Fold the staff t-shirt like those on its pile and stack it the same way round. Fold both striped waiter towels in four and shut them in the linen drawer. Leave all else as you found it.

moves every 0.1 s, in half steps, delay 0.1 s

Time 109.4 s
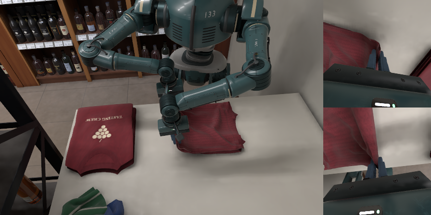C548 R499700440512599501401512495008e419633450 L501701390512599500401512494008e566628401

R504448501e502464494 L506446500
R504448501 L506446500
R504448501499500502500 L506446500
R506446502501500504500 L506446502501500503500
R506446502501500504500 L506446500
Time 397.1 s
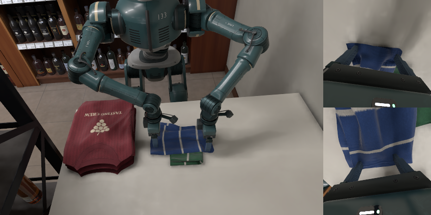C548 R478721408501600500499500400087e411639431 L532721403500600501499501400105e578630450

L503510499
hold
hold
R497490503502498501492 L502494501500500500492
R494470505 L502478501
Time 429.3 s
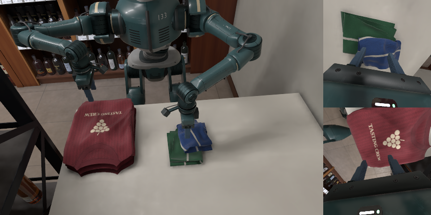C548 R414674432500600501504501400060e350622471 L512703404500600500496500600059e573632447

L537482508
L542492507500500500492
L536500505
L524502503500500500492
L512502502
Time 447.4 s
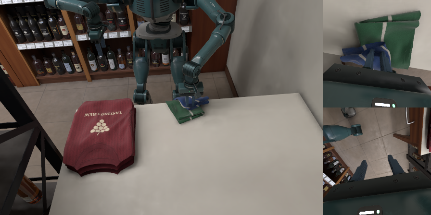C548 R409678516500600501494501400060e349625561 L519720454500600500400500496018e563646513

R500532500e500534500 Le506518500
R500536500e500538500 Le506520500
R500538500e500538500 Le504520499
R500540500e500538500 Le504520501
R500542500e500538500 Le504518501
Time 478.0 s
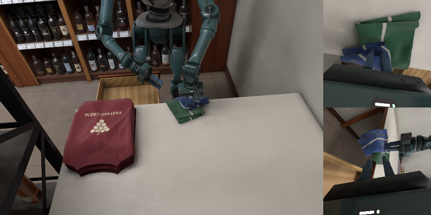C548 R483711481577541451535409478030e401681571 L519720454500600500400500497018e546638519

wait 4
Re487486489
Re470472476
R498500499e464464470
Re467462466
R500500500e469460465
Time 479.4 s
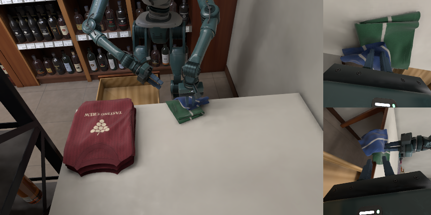C548 R483711481577541451535409479030e389663556 L519720454500600500400500497018e545638519

Re496474480
R500502500e497480484
R499500502500500500540e497484489
R493498508500504500540e488478490
R486496517499510497540e478466489
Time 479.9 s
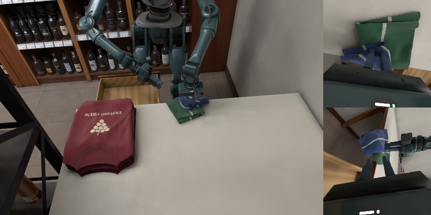C548 R482711482576540449534409478045e388657552 L519720454500600500400500497018e546638519

R476496528499518497540e471450485
R467492538497524497540e471446487
R459494542497526497540 L500500500
R461492542497526497540
R464492541497526497534
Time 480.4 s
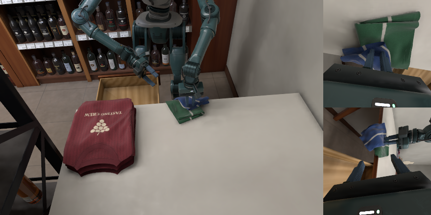C548 R473709492565537434527407475085e380647551 L519720454500600500400500497018e545638519

R464490541497526497500
R461490542497526497500
R461490542497526497500
R463492543497526495500
R464490541495526496500
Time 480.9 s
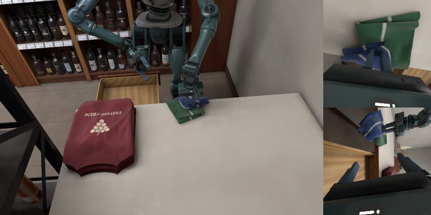C548 R463706504548533419517406472110e373649558 L519720454500600500400500497018e545638519

R471492533495522496500
R478494524497516497500
R488496513
R496498505500502500500
hold
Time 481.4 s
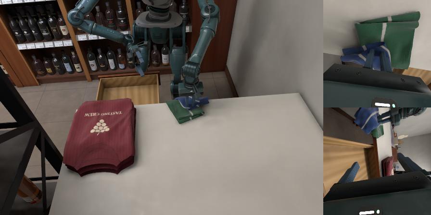C548 R458705510538530413512405472110e371653562 L519720454500600500400500497018e545638519

hold
hold
hold
hold
hold
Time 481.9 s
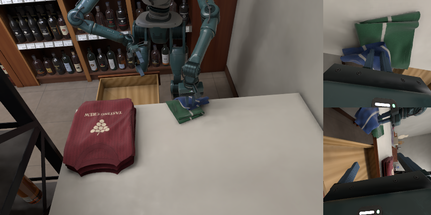C548 R458705510538530413512405472110e371653562 L519720454500600500400500497018e545638519

hold
hold
hold
hold
hold
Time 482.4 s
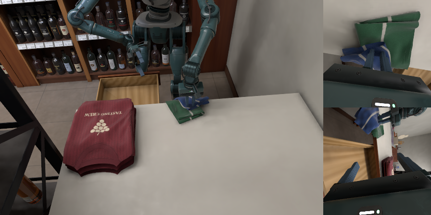C548 R458705510538530413512405472110e371653562 L519720454500600500400500497018e545638519

L498500499
L495500503 B501502500
L491500503 B502504500
L488502505 B502506501
L483502507 B503508501
L480500510 B504509501
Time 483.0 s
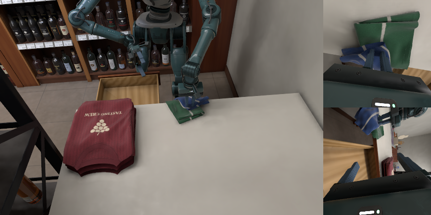C548 R460705508538530413512405472110e373653561 L519720454500600500400500497018e548637518

L477502512 B505511501
L475502513 B505512502
L472500516 B506513502
L470500516500502500500 B506514502
L470502516 B506515502
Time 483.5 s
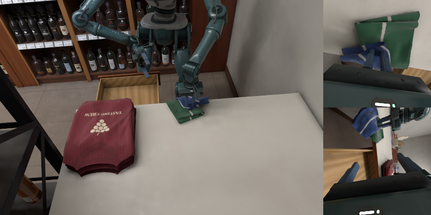C548 R467705504539530413512405472110e380653556 L519719454500600499400500496018e555637514

L470502516 B506514502
R500500500 L470500516 B506514501
L470500514 B506513501
L472502514 B506513502
L477502514 B505512502
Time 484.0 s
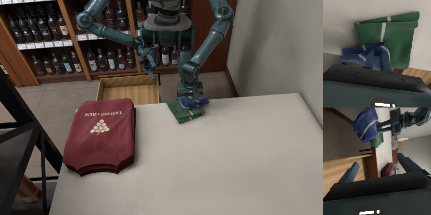C548 R475705500539530413512405472110e387653551 L519720454500600500400500496018e561637510

L478500510500502500500 B504510501
L483500507 B504508501
L485500508 B503507501
L490502505 B502505501
L495500503
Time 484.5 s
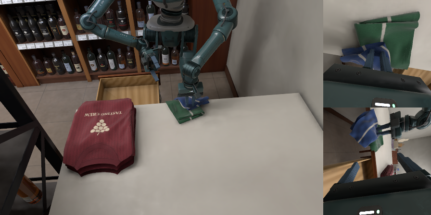C548 R480705497540530413513405472110e391653548 L519720454500600500400500497018e564637508

hold
hold
hold
hold
hold
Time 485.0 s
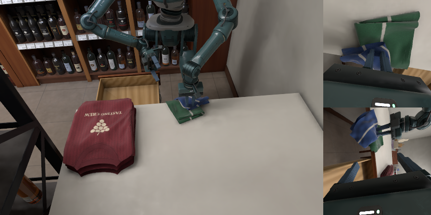C548 R479705497540530413513405472110e391653548 L519720454500600500400500497018e564637508

hold
hold
hold
hold
hold
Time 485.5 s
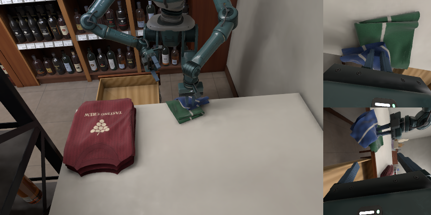C548 R479705497540530413513405472110e391653548 L519720454500600500400500497018e564637508

R511502497500502500500
R523504495500506500500
R536508493498508499500
R545510489498510499500
R550512489498512499500
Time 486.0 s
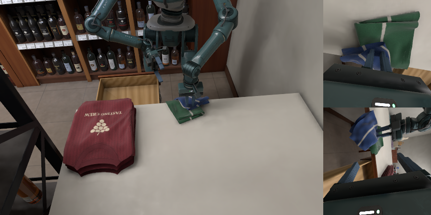C548 R487706496535529411511404473110e399658545 L519720454500600500400500497018e564637508

R552512489498512499500
R551510491498512499500
R550510489500512500500e567518479
R548514488500512500500e573510475
R546516487498512499500e570514484
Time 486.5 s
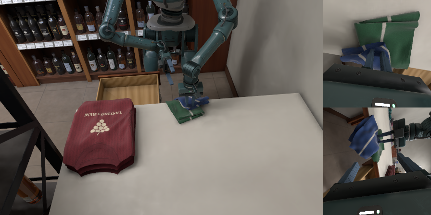C548 R501710492524528407507404473110e418665540 L519720454500600500400500497018e564637508

R538528491496510499500
R528538492496508499500
R518546491496508501500
R512550489494506500500
R509552490494506498500
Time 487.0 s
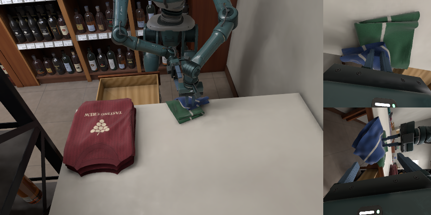C548 R507720490517524404505403477110e432672543 L519720454500600500400500497018e564637508

R509552490494506498500
R509552486
R506548481
R504538482
R502528488
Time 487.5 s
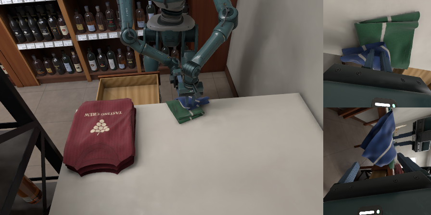C548 R509733486515521403503402480110e442676548 L519720454500600500400500497018e564637508

R500514494
R501504498
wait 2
R498500499500502500500
hold
R501502498
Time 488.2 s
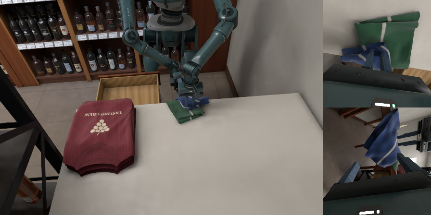C548 R509735485514521403503402479110e443677548 L519720454500600500400500497018e564637508

R502504492498500499500
R504506487496500499500
R504508480494500498500
R503508476494500498500
R504506474494500498500
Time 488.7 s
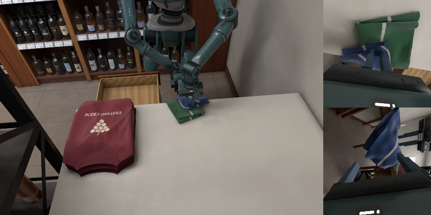C548 R510736482514518403502402483110e448677549 L519720454500600500400500497018e564637508

R505502472
R505502472498500499500
R504498474
R503496476
R503490476
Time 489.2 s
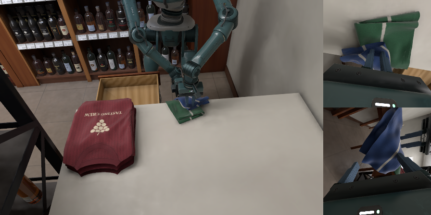C548 R511737474514515402502401485110e454676549 L519720454500600500400500497018e564637508

R502484480
R502480482502500501500
R501480484504500501500
R503480484504500501500
R503480484504500501500
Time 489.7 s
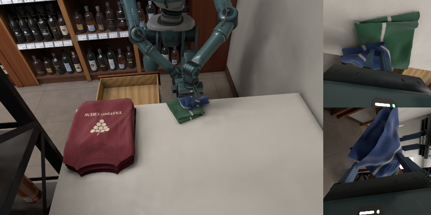C548 R511732469514516402502401484110e452673546 L519720454500600500400500497018e564637508

R502478486504500501500
R502478486504500501500
R502478486
R502476486503500499500
R503476490503500499500
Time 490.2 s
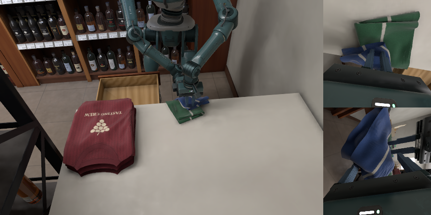C548 R512725465514520403502402480110e449670542 L519720454500600500400500497018e564637508

R502476494502500501500
R499476497
R498480499
R500488500
R500494500
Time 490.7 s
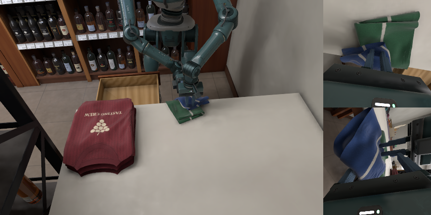C548 R512720464514521403503402479110e445668540 L519720454500600500400500497018e564637508

hold
R500500500
hold
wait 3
R500500500500500500460
R500500500500500500460
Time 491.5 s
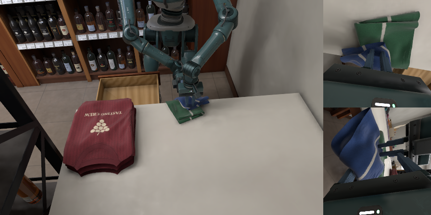C548 R512720464514521403503402479105e445668539 L519720454500600500400500497018e564637508

R500500500500500500460
R500500500500500500460
R500500500500500500460
R500500500500500500462
hold
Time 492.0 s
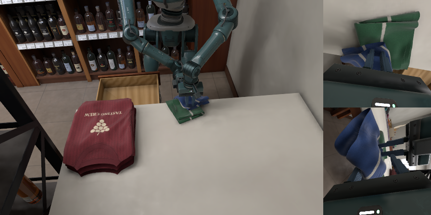C548 R512720464514521403503402479060e445668539 L519720454500600500400500497018e564637508

hold
hold
hold
hold
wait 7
R500500500500500500540
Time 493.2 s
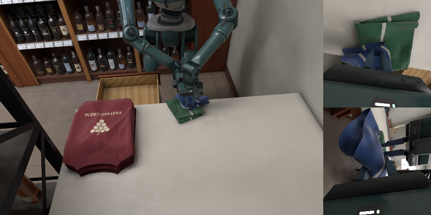C548 R512720464514521403503402479040e445668539 L519720454500600500400500497018e564637508

R500500500500500500540
R500500500500500500540
R500500500500500500540
R500500500500500500540
R500500500500500500539
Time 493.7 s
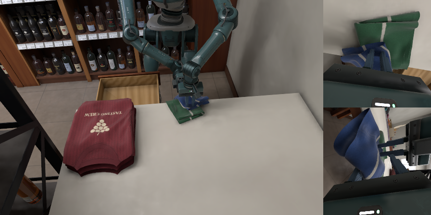C548 R512720464514521403503402479081e445668540 L519720454500600500400500497018e564637508

hold
hold
L500500500
hold
hold
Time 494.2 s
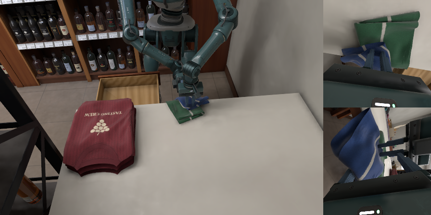C548 R512720464514521403503402479110e445668539 L519720454500600500400500497018e564637508

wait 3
R500502500
R500508500
R501514503
R501520504500498500500
R501522504
R499524508498500499500
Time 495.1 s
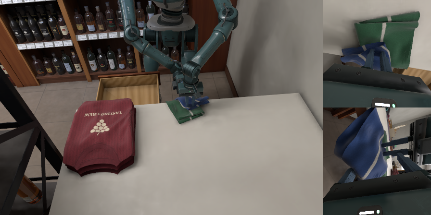C548 R512724465515521403503402480110e447670541 L519720454500600500400500497018e564637508

R498522512
R496522513497500501500
R498520514
R497520516498500499500
R496518518
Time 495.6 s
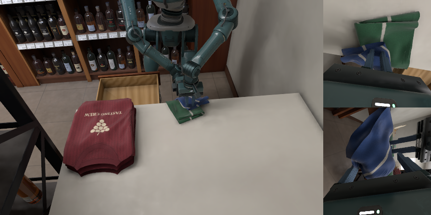C548 R512730468515519403503402482110e449672544 L519720454500600500400500497018e564637508

R496518518498500499500
R498518518
R498516520
R495514522
R495510522e499502504
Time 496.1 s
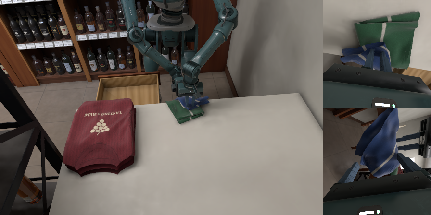C548 R511734474515518403503402482110e449675547 L519720454500600500400500497018e564637508

R497508522e497502503
R498504518e497504503
R496504511e495506503
Re497504501
hold
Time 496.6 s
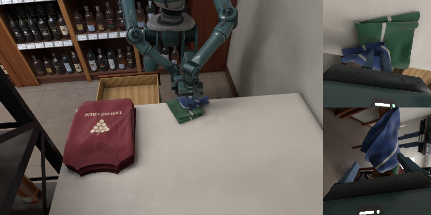C548 R510735478515518403503402483110e448676548 L519720454500600500400500497018e564637508

hold
hold
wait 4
R496498501498504499500
R490496499498510499500
R484494499500514500500
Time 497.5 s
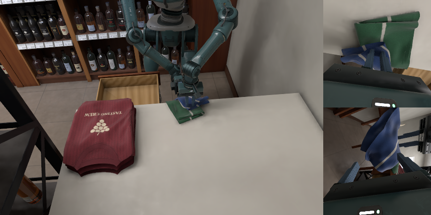C548 R509735478510517402502401483110e449676549 L519720454500600500400500497018e564637508

R480492498500518500500
R478492497500520500500
R478492495500520500500
R475490494500520500500
R473488492500520500500
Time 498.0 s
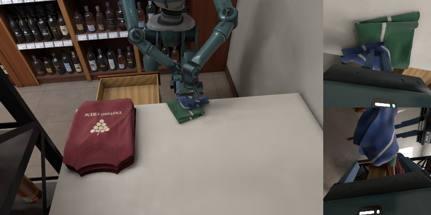C548 R503732477494517402499401483110e450677550 L519720454500600500400500497018e564637508

R472486489500520500500
R471484487500520500500
R471484487500520500500
R471484485500520500500
R476488478498514499500
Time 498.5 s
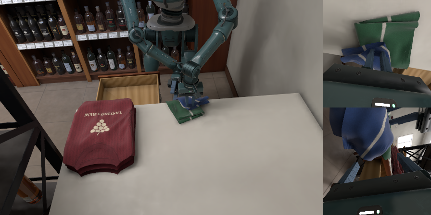C548 R495728474476517405496401483110e452676549 L519720454500600500400500497018e564637508

R482490471498508499500
R488492465500504500500
R491492462
R494488465
R498484468503500499500
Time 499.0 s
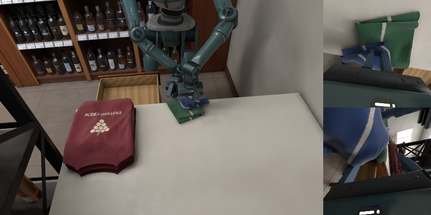C548 R492725464472517406495401484110e454673546 L519720454500600500400500497018e564637508

R500484475
R499488483
R501492492
hold
R500500500
